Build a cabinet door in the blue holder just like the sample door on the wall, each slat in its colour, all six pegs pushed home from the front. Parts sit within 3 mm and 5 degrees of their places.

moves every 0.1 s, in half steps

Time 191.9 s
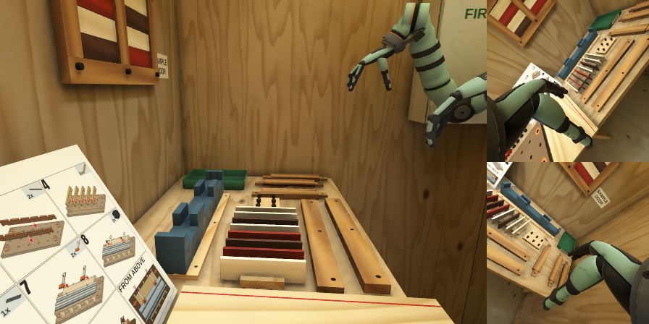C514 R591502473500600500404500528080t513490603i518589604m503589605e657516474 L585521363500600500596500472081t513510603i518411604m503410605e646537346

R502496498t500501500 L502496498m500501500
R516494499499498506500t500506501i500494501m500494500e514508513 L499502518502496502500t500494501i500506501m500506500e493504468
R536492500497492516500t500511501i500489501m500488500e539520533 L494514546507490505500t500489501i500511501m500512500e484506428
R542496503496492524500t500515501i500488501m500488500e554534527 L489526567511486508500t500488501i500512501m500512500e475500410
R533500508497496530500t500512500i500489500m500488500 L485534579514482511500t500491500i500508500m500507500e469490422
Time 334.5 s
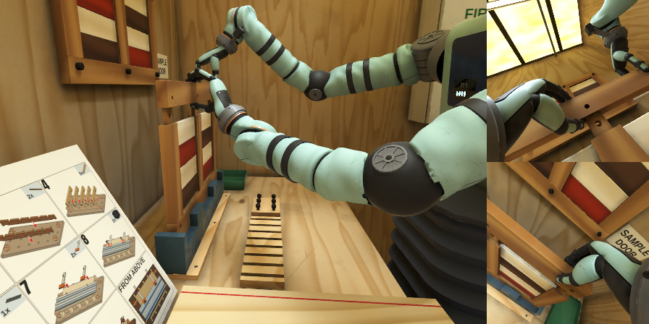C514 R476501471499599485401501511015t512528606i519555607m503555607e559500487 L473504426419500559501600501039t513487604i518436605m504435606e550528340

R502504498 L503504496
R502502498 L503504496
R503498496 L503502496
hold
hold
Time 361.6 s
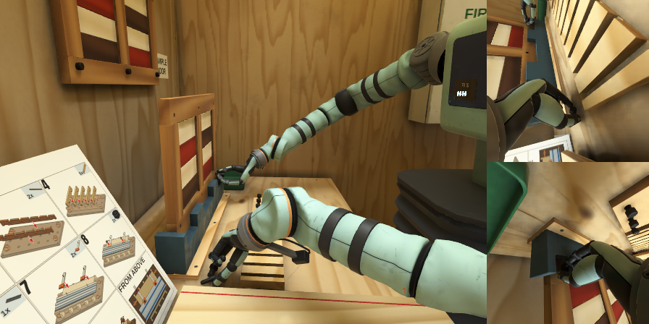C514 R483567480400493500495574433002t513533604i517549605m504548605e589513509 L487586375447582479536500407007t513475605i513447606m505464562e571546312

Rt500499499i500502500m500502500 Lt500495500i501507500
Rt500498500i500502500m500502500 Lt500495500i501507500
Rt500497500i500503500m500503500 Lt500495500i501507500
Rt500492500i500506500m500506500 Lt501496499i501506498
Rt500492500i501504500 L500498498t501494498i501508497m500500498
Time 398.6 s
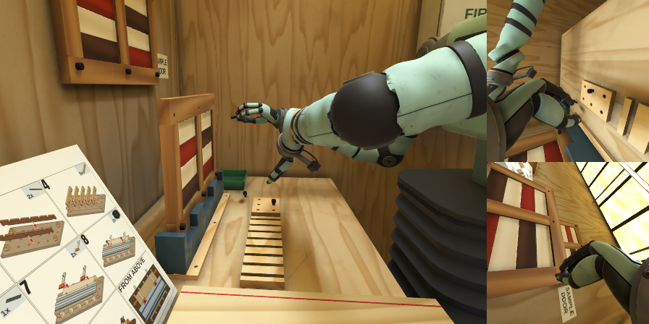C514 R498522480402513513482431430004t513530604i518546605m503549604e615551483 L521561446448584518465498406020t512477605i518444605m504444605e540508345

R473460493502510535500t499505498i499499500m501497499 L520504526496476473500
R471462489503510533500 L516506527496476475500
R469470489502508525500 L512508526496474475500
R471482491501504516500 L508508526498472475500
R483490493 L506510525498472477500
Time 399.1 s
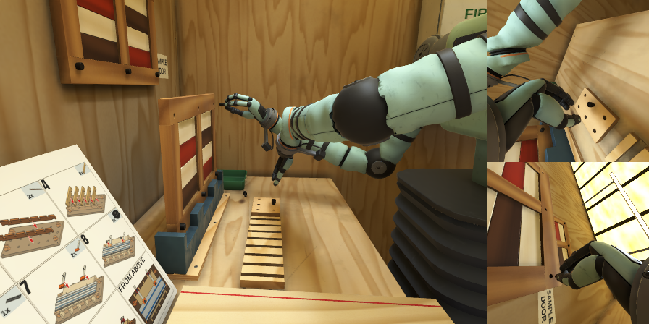C514 R490514478402489518494429430005t513530604i517546605m504549605e600555465 L524564454469595504490501401020t512477605i518444605m504444605e545509357

L504512525498472477500e517494543
R502496498 L500514522500470478500e514482547
L496518522499472480500e518478548
L495522515500480486500e519486542
L497526508501488492500e517498529
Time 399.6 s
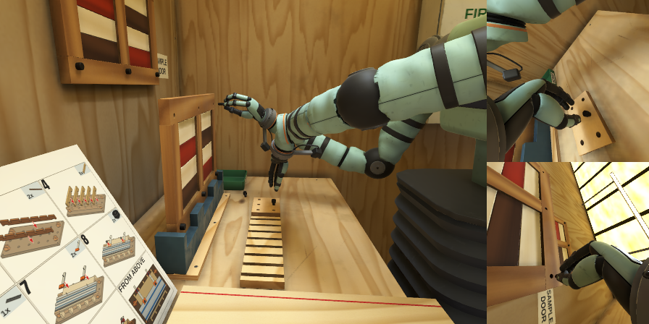C514 R489514478402490519494429430005t513530604i517546605m504549605e599555464 L524570459485599498512499401020t512477605i518444605m504444605e549505369

L500514502501494496500
L502502498500498500500
Rt500506498m500496498
Ri500498499 L503496496
hold
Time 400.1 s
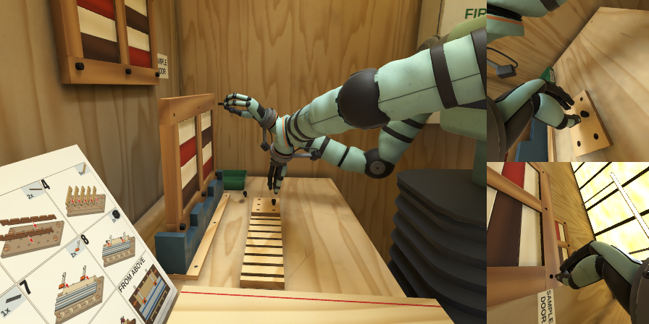C514 R489514478402490519494429430005t513530604i517546605m504549605e599555464 L523572460487599497515499401020t512477605i518444605m504444605e551506371

R496498499500498502500
R492498499501494504500t500507498
R492498499501494504500
R496498499499494504500m500495498
hold
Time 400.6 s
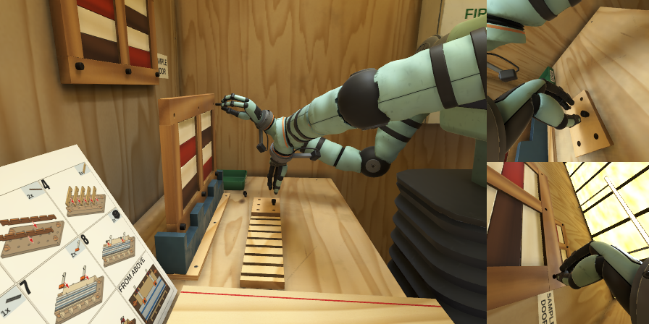C514 R487514479402486514500429430005t513530604i517546605m503549605e596554464 L523572460487599497515499401020t512477605i518444605m504444605e551506371

hold
hold
R498496498
R494496497500502498500
R494496497
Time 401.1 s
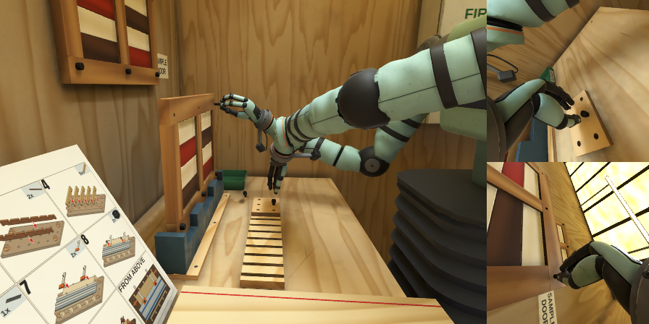C514 R486514479402487515499429430004t513531604i517546605m503549605e595553464 L523572460487599497515499401020t512477605i518444605m504444605e551506371

R494496497 L503498496
R496496499 L503510496
R496496499 L502522498
R494496497 L502526498502498502500
R492496497 L502524498
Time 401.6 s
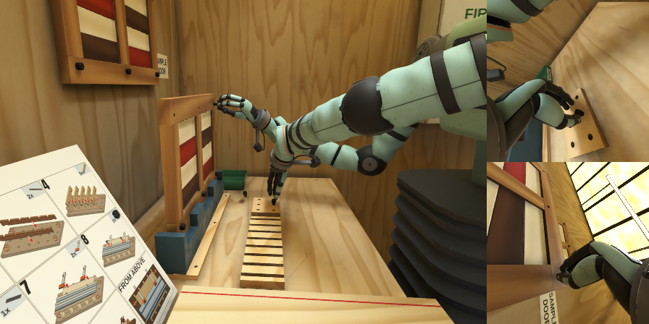C514 R485514479402487515499429430004t513531604i517546605m503549605e593552464 L523577460486599498515500401020t512477605i518444605m504444605e553508372

R490496498 L503520496
R490494498 L503514496500500500500
L503508496
R500496498
hold
hold
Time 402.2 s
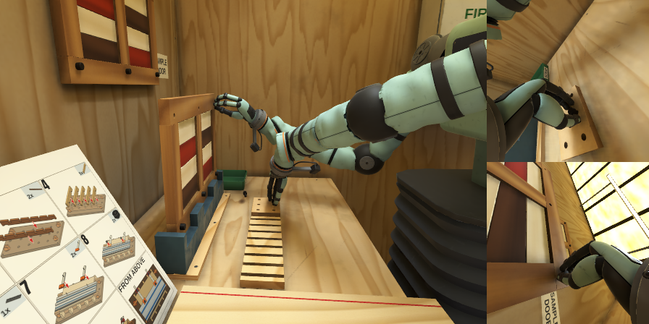C514 R482514479402487515499429430004t513531604i517546605m503549605e591552464 L523581460486599498515500401020t512477605i518444605m504444605e555511374

Rt499505499m500496499 Lt500496499i500503500m500502500
Rt500502500i500499500m500499500 Lt500494499i500505500m500504500
Rt500499500i500501500m500501500 Lt500495500i500505500m500504500
Ri500502500 Lt500496500i500505500m500504500
Rt500498500i500502500m500502500 Lt500501500i500501500m499500500
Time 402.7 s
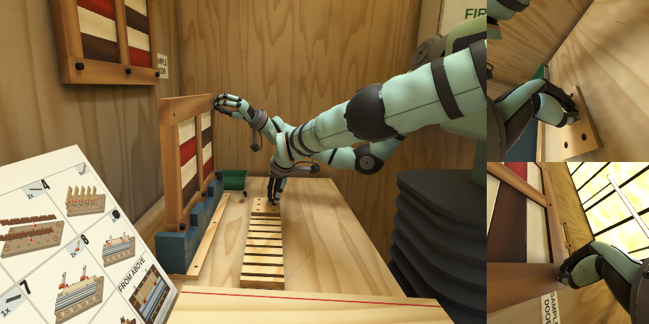C514 R482514479402487515499429430007t513529604i517547605m503551605e591552464 L523581460486599498515500401010t513471604i518450605m504449605e555511374

Rt500498500i500503500m500502500 Lt501496499i500504499m500502500
Rt500495500i500506500m500504500 Lt501493498i500505498m500502499
Ri500506500 Lt501495499i500504499
Lt500497499i500502499
Ri500503501 Lt500497499
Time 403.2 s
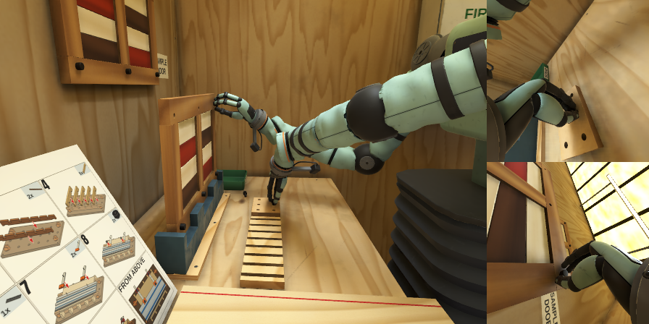C514 R482514479402487515499429430017t513524604i517554605m503555605e591552464 L523581460486599498515500401006t513470604i518453605m503449605e555511374

Rm500501500
R509496497 Lt500496499
R517496497
R520498501
R521500508 Lm500502500
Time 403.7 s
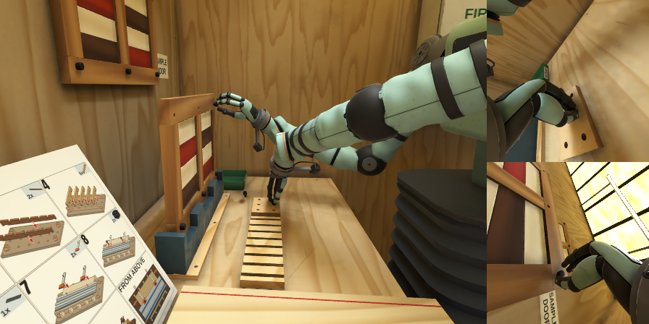C514 R485514479402487515498429430019t513524604i517556606m503556605e593553464 L523581460486599498515500401006t513469604i518453604m503449605e555511374

R514502515 Li499502500
R507502519 Lt500496499m500503499
R500500512 Lt500495499
R493498503 Li500503499m500503499
R492496499
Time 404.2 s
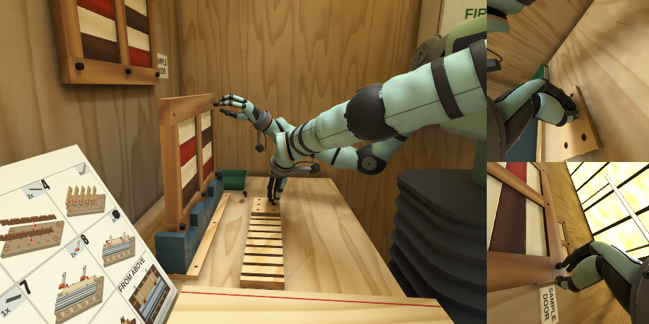C514 R486515483402487515499429430019t513524604i517556606m503556605e594552466 L523581460486599498515500401005t513469604i518453605m503450605e555511374

R492496499
R494496499 Lt499494498
R494496499
R496496497
R501496496 Lm501504498
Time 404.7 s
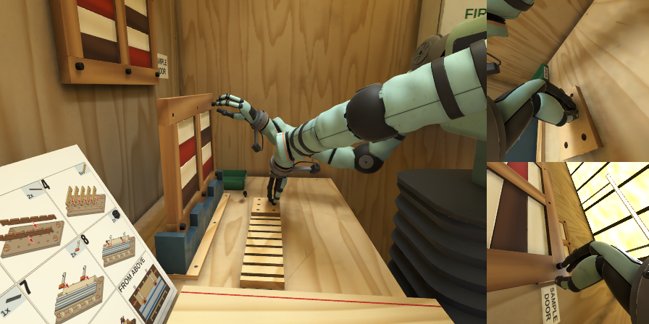C514 R484515483402487515499429430019t513524604i517556606m503556605e592551466 L523581460486599498515500401005t513469604i518453605m503449605e555511374

R507496497
R513496496
R517496497e513504506
R517496497e513502506
R511496498e506500501
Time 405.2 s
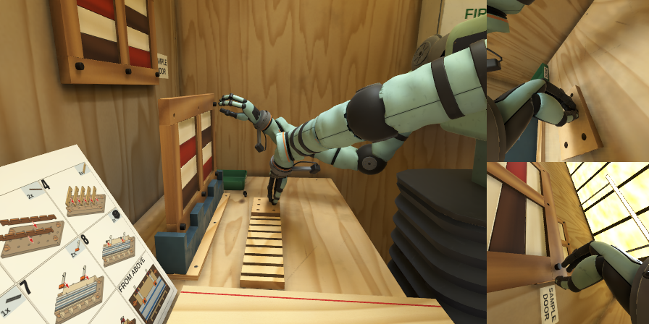C514 R486515483402487515498429429019t513524604i517556606m503556605e595552467 L523581460486599498515500401005t513469604i518453605m504450605e555511374

hold
hold
hold
Rt499499500
Rt499496501i500505501m500497498
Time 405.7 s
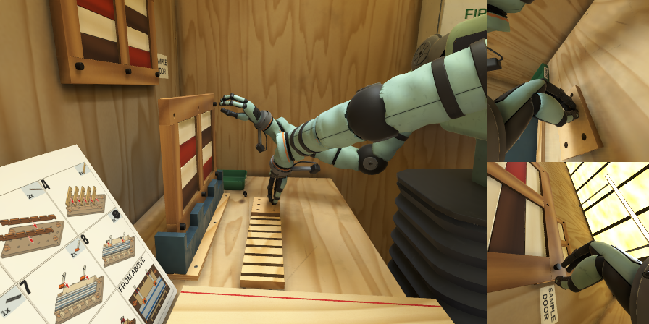C514 R487515483402487515499429430019t513524604i517556606m503556605e595552467 L523581460486599498515500401005t513469604i518453605m504450605e555511374

Rt500486502i499516502m501487488
Rt500475501i497526500m502481472
Rt500472498i496526497m501487468
Rt500479497i496517496m501495472
Rm500500486
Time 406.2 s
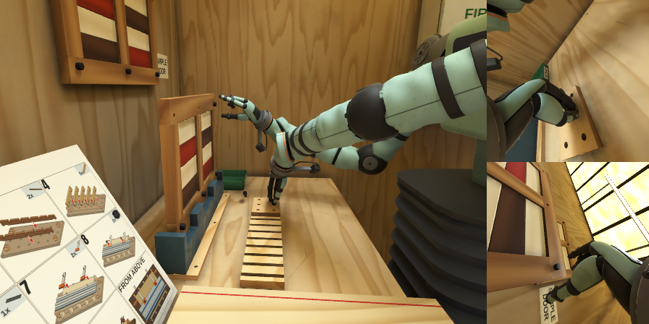C514 R487515483402487515499429430054t513494604i514586605m505537570e595552467 L523581460486599498515500401005t513469604i518453605m504450605e555511374

Ri499503499m500500493
hold
hold
R526500490500500498500t500502501i500497501 L500480498
R545506483499500494500t500508501i500492501 L501464496
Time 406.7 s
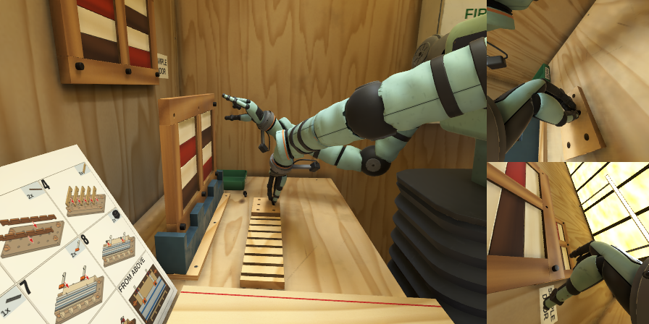C514 R490516482402489515497429430059t513491604i513587604m505537563e597553466 L523579460486599498516500401005t513469604i518453605m504450605e555510373

R540510480495500483500t500512501i500489501 L497458491503502505500
R526514480493500470500t500511501i500488501 L492458486507504509500
R519520485492500464500t500509500i500487500e552490574 L482452473511506518500
R518524491490500464500t500505499i500488500e553472596 L474446461516506525500
R515524494491500468500t500503498i500489500e544458601 L479450458516506523500
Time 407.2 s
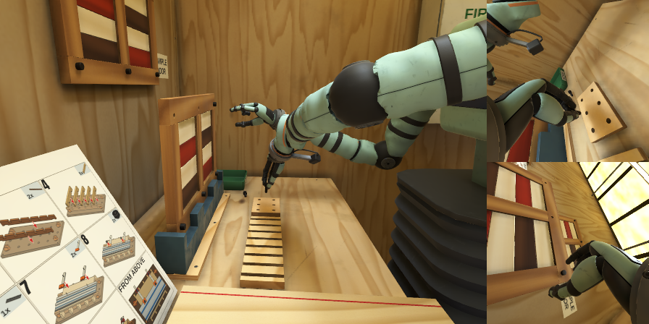C514 R496523479403519516476428435034t513505605i513567605m505537563e612552481 L518566454471595508510511401005t513469604i518453605m504450605e544504361

R515522496493500472500t500508499i500489500e534442601 L485456459515506521500
R514522498492500474500t500510500i500495500e522454571 L485458455515506521500
R516524501489502472500t500511500i500495500e511506494 L485452445518504523500
R518530503487504467500t500501500i500498500e502536452 L485446433522502526500
R517538509486506465500t500502500i500492499m500500499 L486444425524500528500
